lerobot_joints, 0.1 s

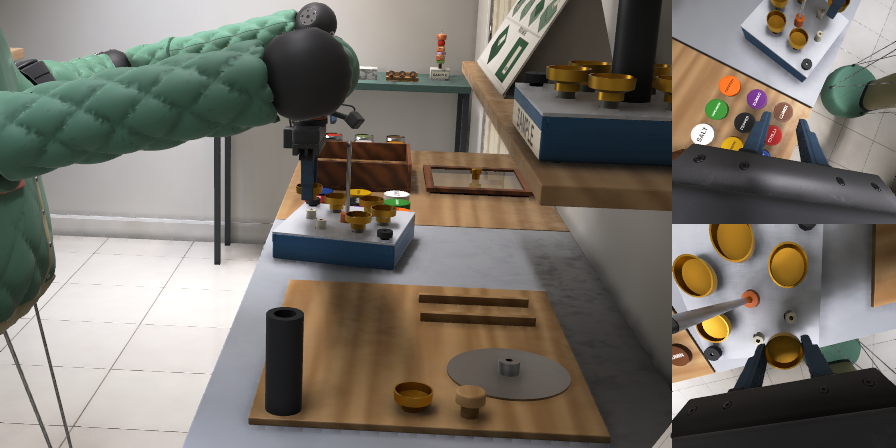R joints 104 0 -96 100 -78 82 -79, 573 293 117, 2 0 -100, -4 -100 0, 47. L joints 123 95 -107 110 117 -91 -56, 571 599 197, 12 -47 -88, -97 -25 1, 37. Torso joints 531. Base. Camera 712 -1442 547, -5 96 -27, 100 6 3
{"right_j1.pos": 104.3, "right_j2.pos": 0.3, "right_j3.pos": -95.6, "right_j4.pos": 100.1, "right_j5.pos": -78.2, "right_j6.pos": 82.3, "right_j7.pos": -79.4, "right_grip.pos": 42, "left_j1.pos": 123.3, "left_j2.pos": 94.8, "left_j3.pos": -106.8, "left_j4.pos": 109.8, "left_j5.pos": 117.3, "left_j6.pos": -90.8, "left_j7.pos": -55.8, "left_grip.pos": 33, "t1.pos": 530.8, "forward.pos": 0.0, "left.pos": 0.0, "turn_left.pos": 0.0}

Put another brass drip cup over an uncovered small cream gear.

{"right_j1.pos": 102.9, "right_j2.pos": -3.5, "right_j3.pos": -95.6, "right_j4.pos": 95.7, "right_j5.pos": -78.6, "right_j6.pos": 82.2, "right_j7.pos": -81.9, "right_grip.pos": 32, "left_j1.pos": 123.4, "left_j2.pos": 94.7, "left_j3.pos": -106.8, "left_j4.pos": 109.9, "left_j5.pos": 117.3, "left_j6.pos": -90.8, "left_j7.pos": -55.7, "left_grip.pos": 33, "t1.pos": 530.7, "forward.pos": 0.0, "left.pos": 0.0, "turn_left.pos": 0.0}
